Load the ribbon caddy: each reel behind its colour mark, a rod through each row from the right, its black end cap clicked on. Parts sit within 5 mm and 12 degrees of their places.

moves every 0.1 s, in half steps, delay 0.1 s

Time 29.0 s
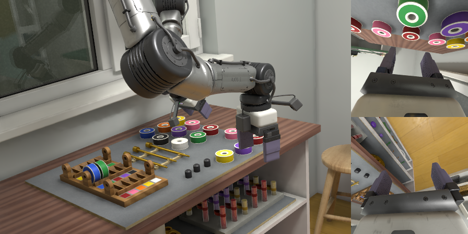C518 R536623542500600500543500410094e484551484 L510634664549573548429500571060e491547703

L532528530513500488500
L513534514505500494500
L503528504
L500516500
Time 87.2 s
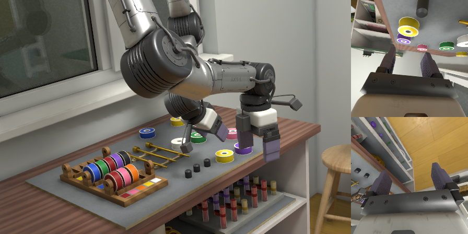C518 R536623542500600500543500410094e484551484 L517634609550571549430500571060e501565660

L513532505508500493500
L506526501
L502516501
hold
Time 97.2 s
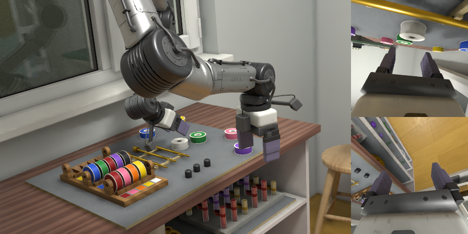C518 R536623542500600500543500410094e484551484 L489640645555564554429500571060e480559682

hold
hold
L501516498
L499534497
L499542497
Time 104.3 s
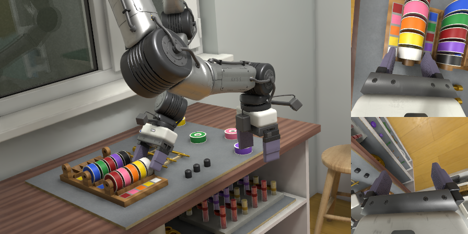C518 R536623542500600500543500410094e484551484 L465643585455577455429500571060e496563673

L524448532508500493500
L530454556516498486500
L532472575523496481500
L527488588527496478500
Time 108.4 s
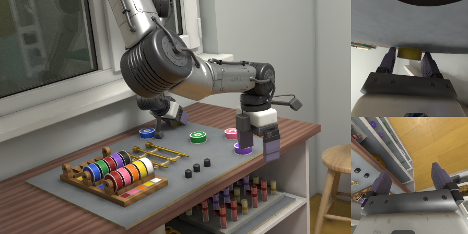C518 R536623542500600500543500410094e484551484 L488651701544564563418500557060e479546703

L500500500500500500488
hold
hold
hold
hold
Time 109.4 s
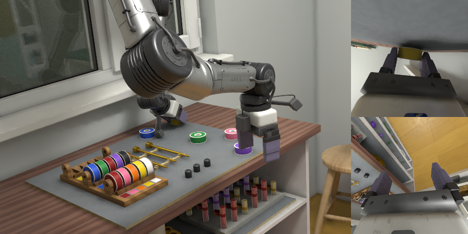C518 R536623542500600500543500410094e484551484 L488649701544564563418500557053e479546705

L479434471491502509500
L462452447484502514500
L448476426477502519500e498486513
L441492414472504524500e497498501
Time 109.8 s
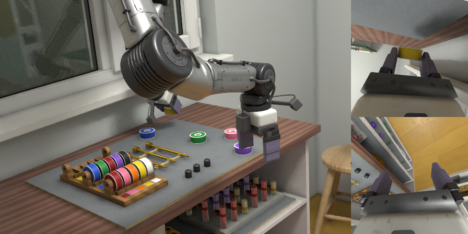C518 R536623542500600500543500410094e484551484 L483638693539573556419499558053e479538713

L440494415472504524500
L441494418472502524500
L442494416471502526500
L442492416471504526500
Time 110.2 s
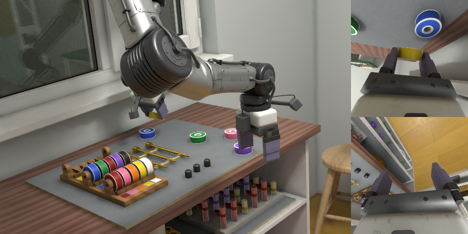C518 R536623542500600500543500410094e484551484 L472636677528587540420497560053e478538713

L441492418470504523500
L441492418470502523500
L443492419471504526500
L443492417471504526500
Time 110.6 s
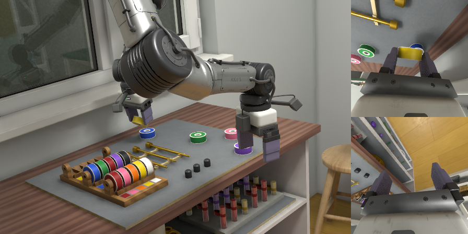C518 R536623542500600500543500410094e484551484 L458634657510598517423497563053e475539711

L443490417472502524500e497518480
L440490415472502524500e498520477
L440490415472504524500
L439492417471504526500
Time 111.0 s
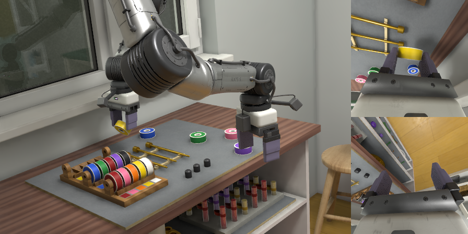C518 R536623542500600500543500410094e484551484 L445632639492600496425497566053e474543706

L436494418471504526500
L435496420472502524500
L433500421472502524500
L432504422471504526500
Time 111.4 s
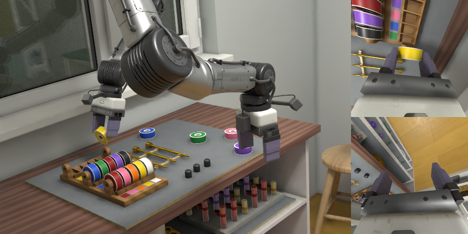C518 R536623542500600500543500410094e484551484 L432631621474594476427498568053e472548699

L433508425472504524500
L439512431475502523500
L443516440478502520500
L459522457485502512500
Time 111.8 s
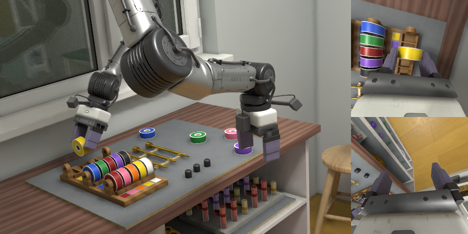C518 R536623542500600500543500410094e484551484 L418633605459581459429499570053e470555689

L473526473492502507500
L484524487
L493518492499500502500
hold
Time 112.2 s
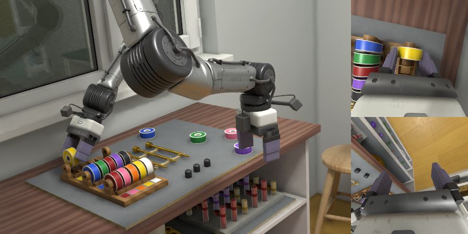C518 R536623542500600500543500410094e484551484 L413638600455577455429500571053e469559680

hold
hold
L500510500
L500518500
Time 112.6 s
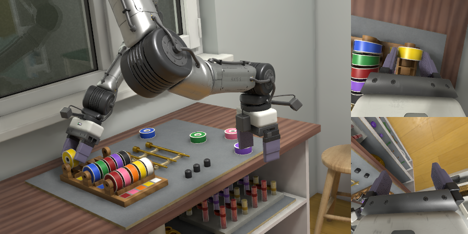C518 R536623542500600500543500410094e484551484 L412639599454576455429500571053e469559679

L500520500
L500518500
L498516499
L500512500
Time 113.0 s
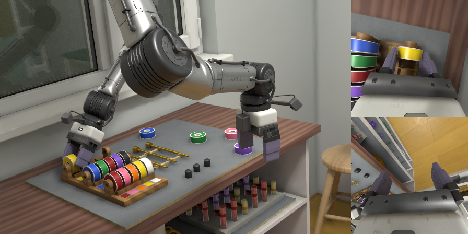C518 R536623542500600500543500410094e484551484 L412643599454576455429500571053e469560676

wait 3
L500500500500500500510
L500500500500500500507
hold
hold
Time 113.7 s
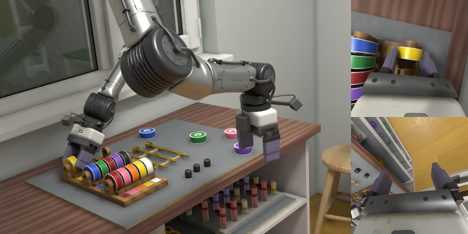C518 R536623542500600500543500410094e484551484 L412644600454577455429500571053e469560675

hold
hold
L500498500
L504482505
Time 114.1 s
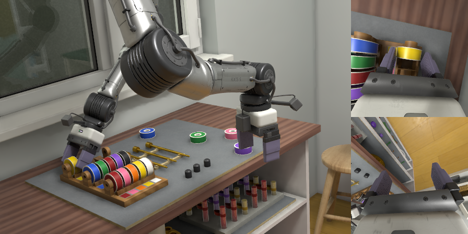C518 R536623542500600500543500410094e484551484 L412644599454576455429500571060e469560675

L512466511501500498500
L534458531507500490500
L554458548515500483500
L573470564523500478500
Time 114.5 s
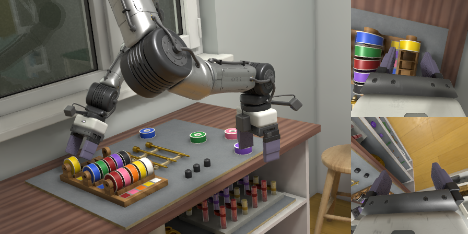C518 R536623542500600500543500410094e484551484 L417637604458580458429500571060e470558682

L586484569524500474500
L592492565527500473500
L595496555528500472500
L601498540529500470500
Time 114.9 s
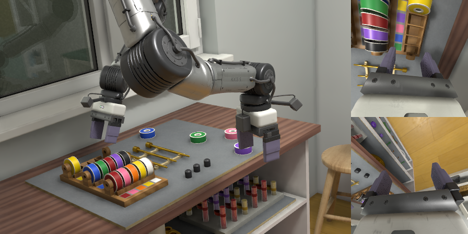C518 R536623542500600500543500410094e484551484 L435633618473593474429499571060e474551695

L607500528529500470500
L612502514528500472500
L614504505528500472500e534516482
L614504500526500471500e535520475
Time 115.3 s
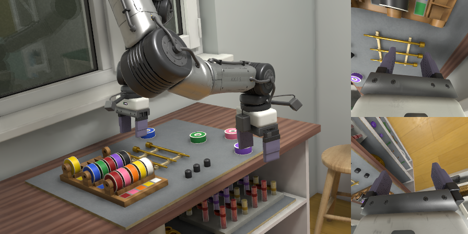C518 R536623542500600500543500410094e484551484 L458633624494600495429500571060e479551697

L615502498526500471500
L613502499528500472500
L612502497528500472500
L612502497528500472500
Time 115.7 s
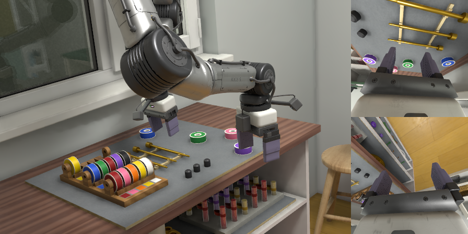C518 R536623542500600500543500410094e484551484 L482634624515598515429500571060e486555692

L611500498529500470500
L611500498529500470500
L612498497528500472500
L614498497528500472500
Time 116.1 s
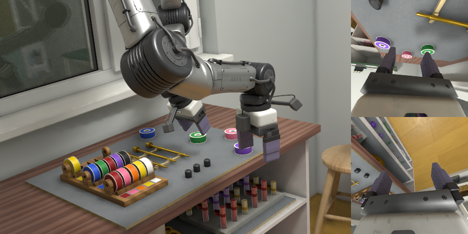C518 R536623542500600500543500410094e484551484 L503634624532589532429500571060e493559683

L611498498528500472500
L607500496524500474500
L597506496521500477500e547506452
L566520498515500483500
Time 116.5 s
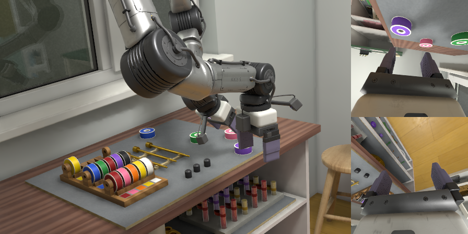C518 R536623542500600500543499410094e484551484 L530634623550571550429500571060e502562673

L534534499509500491500
L509534500
L500522500
L500510500
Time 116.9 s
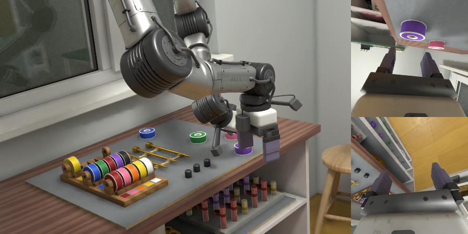C518 R536623542500600500543500410094e484551484 L537640623554564555429500570060e506563665

hold
hold
hold
L499516502
L497534501
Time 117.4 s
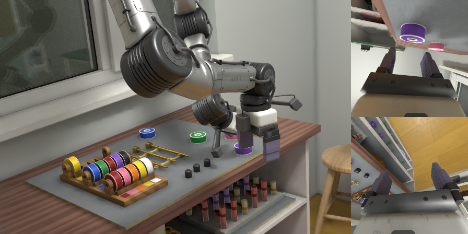C518 R536623542500600500543500410094e484551484 L537640623554565554429500571060e506563664

L498542499
L499540497
L500530500
L500518500
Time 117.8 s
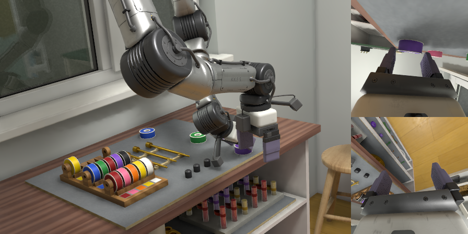C518 R536623542500600500543500410094e484551484 L537648623554564554429500571060e505565659

L500508500
hold
hold
L500500500500500500489
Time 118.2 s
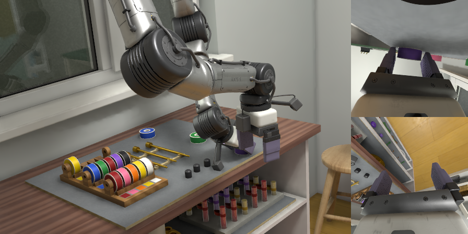C518 R536623542500600500543500410094e484551484 L537651623554565554429500571060e505565657

hold
hold
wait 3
L500498500
L500482500500500500494
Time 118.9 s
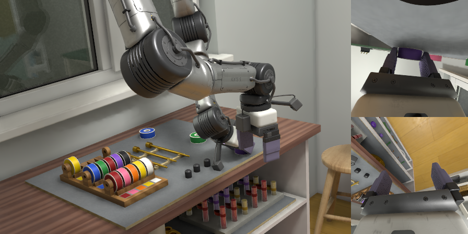C518 R536623542500600500543500410094e484551484 L537651623554564554429500571053e505565657

L497464501
L483446503496500503500
L463436501491500509500
L432450501485500517500
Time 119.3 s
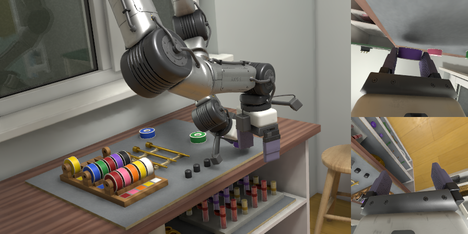C518 R536623542500600500543500410094e484551484 L535644623553566553429500571053e505564663

L410474501477500522500
L397490499476500526500
L397494499475500528500e466488548
L398492497472500528500e469486547
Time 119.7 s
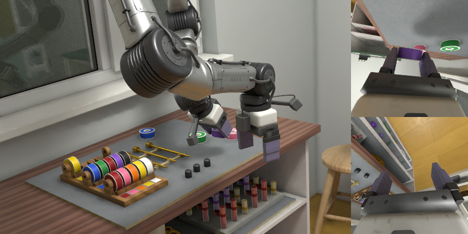C518 R536623542500600500543500410094e484551484 L518637623542580542429500571053e498561676

L400492498473500527500e468484544
L397492499475500528500
L400492498475500528500
L402492499473500527500
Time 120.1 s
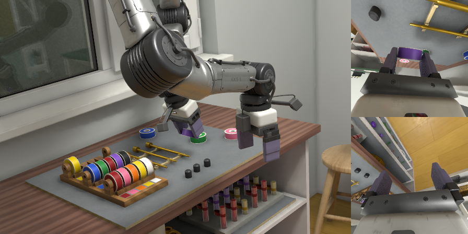C518 R536623542500600500543500410094e484551484 L496635622525594525429500571053e491558685

L400492498473500527500
L400490498473500527500
L399488496475500528500
L400488498475500528500
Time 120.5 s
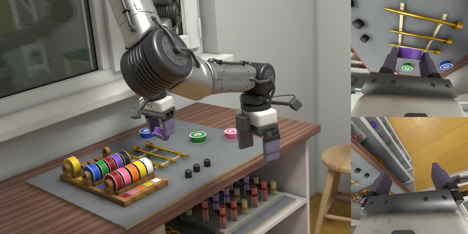C518 R536623542500600500543500410094e484551484 L474633622506600505429500571053e484554693

L398488497472500528500
L398490497472500528500
L398490493475500528500
L399494482475500528500
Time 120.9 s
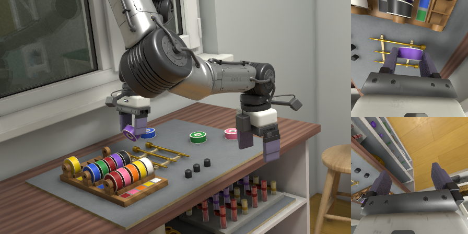C518 R536623542500600500543500410094e484551484 L453631621486598485429500571053e479550698

L404498473473500527500
L409502463473500527500
L413508455473500527500
L424518450477500524500
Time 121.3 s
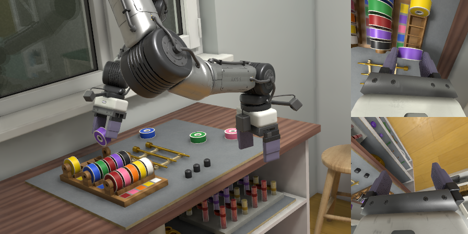C518 R536623542500600500543500410094e484551484 L434630616470590469429500571053e474550697

L440528451481500520500
L460536464488502514500
L478538477495502506500
L492530489
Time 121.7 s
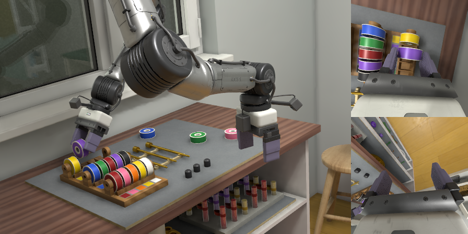C518 R536623542500600500543500410094e484551484 L418635605455577455429500571053e472556687

L496520495500500500500
L498510499
hold
L500500500
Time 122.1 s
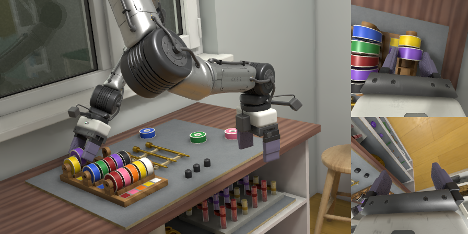C518 R536623542500600500543500410094e484551484 L417640604454577455429500571053e472558683

hold
L500502500
L500510500
L500516500
L503518499
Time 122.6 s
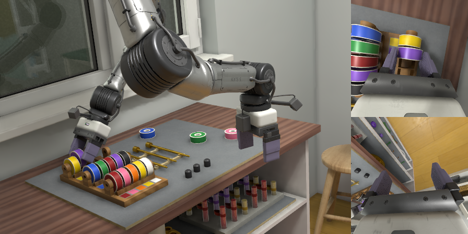C518 R536623542500600500543500410094e484551484 L417642604455577455429500571053e472558682

L502516501
L502510501
hold
hold
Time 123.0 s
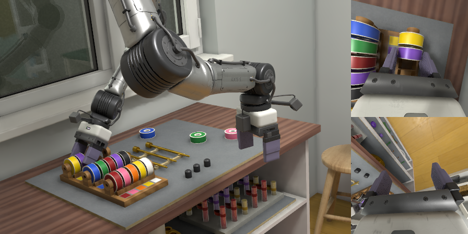C518 R536623542500600500543500410094e484551484 L417644604455577455429500571053e472559680

hold
L500500500500500500510
L500500500500500500507
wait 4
L501490503
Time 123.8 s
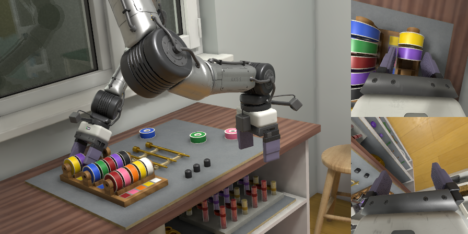C518 R536623542500600500543500410094e484551484 L417644604455577455429500571060e472559680

L505474507
L521460520505500496500
L545456539511500488500
L565464553519500480500
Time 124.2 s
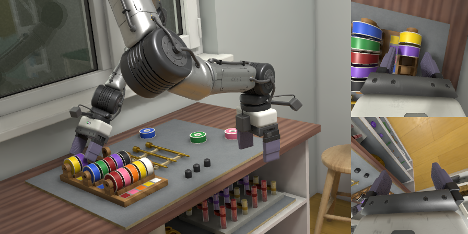C518 R536623542500600500543500410094e484551484 L419639606455578456430500571060e473557685

L578478562523500476500
L586488560525500472500
L592492558528500472500
L596496554528500472500
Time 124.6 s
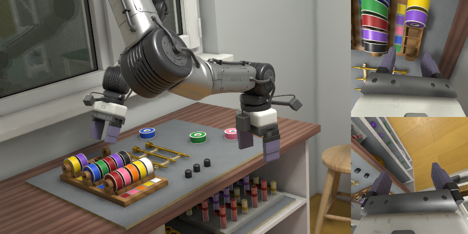C518 R536623542500600500543500410094e484551484 L435633618469590469430500571060e475550698

L601500549528500472500
L603504544529500470500
L602504538528500472500e529500504
L603504535526500471500
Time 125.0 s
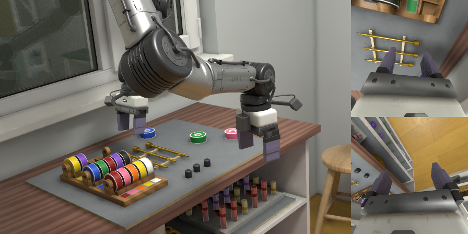C518 R536623542500600500543500410094e484551484 L456633629489599490430500571060e480547703

L606504534528500472500
L603502535528500472500
L600502533528500472500
L602502534529500470500
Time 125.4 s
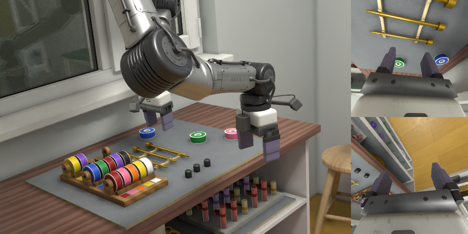C518 R536623542500600500543500410094e484551484 L478633637509599510430500571060e486547703

L602502534528500472500
L602500534526500471500
L602498534526500471500
L602498534528500472500
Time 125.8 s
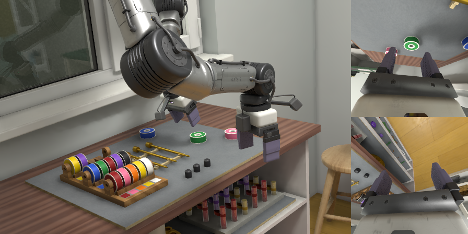C518 R536623542500600500543500410094e484551484 L499634645530591529429500571060e491549701

L603498535528500472500
L600500533527500473500
L595502530524500474500e537510476
L576514523520500479500
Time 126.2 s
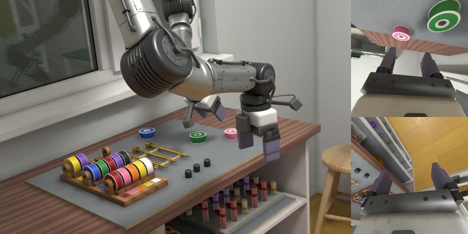C518 R536623542500600500543500410094e484551484 L521633653547575547429500571060e497551697

L546528515511500488500
L517534506505500496500
L505528503
L500516500
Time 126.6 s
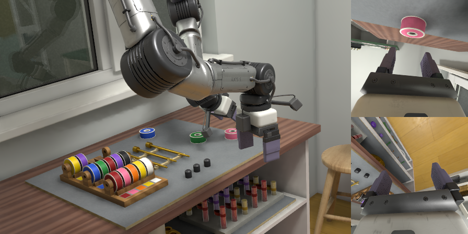C518 R536623542500600500543500410094e484551484 L532638656554565554429500571060e502553692

L498506499500500500500
hold
hold
L500518500
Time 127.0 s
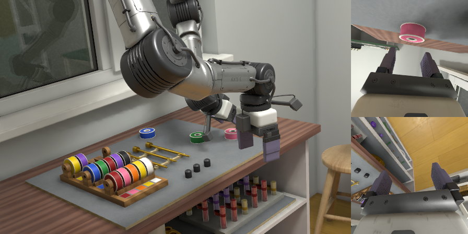C518 R536623542500600500543500410094e484551484 L533640656554564554429500571060e501554690

L498534499
L499540497
L498540499
L500530500
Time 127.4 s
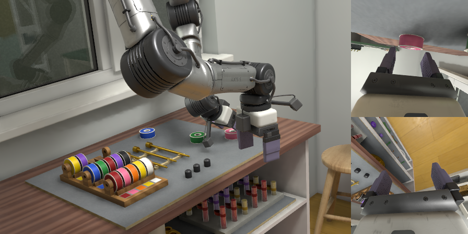C518 R536623542500600500543500410094e484551484 L532646656554564554429500571060e501557686

L500520500
hold
hold
L500500500
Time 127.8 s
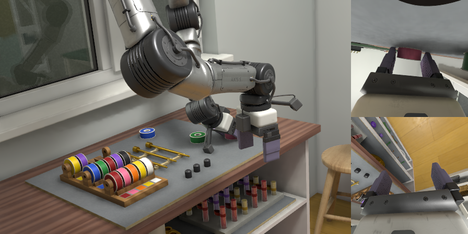C518 R536623542500600500543500410094e484551484 L532651656554564554429500571060e500558683

L500500500500500500489
hold
L500500500
hold
hold
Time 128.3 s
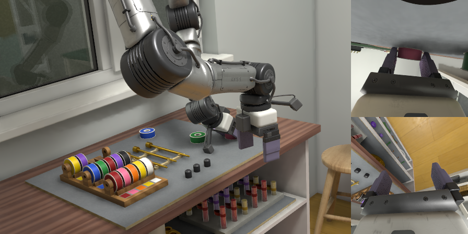C518 R536623542500600500543500410094e484551484 L532651656554565554429500571053e500558683

hold
L500492500500500500494
L500474500
L492454498499500502500
L475436492495500506500
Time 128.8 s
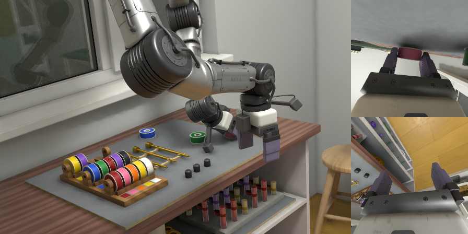C518 R536623542500600500543500410094e484551484 L532649656554565554429500571052e500557685

L450442483486500513500
L423464474480500521500
L408484469476500526500
L404494464473500527500e479488523
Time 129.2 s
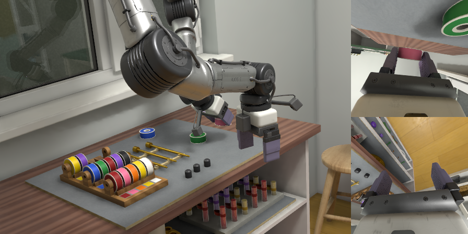C518 R537623542500600500543500410094e484551484 L523638653548574547429500571052e498552694

L406496465473500527500
L407494466475500528500
L406494468475500528500
L408494469473500527500
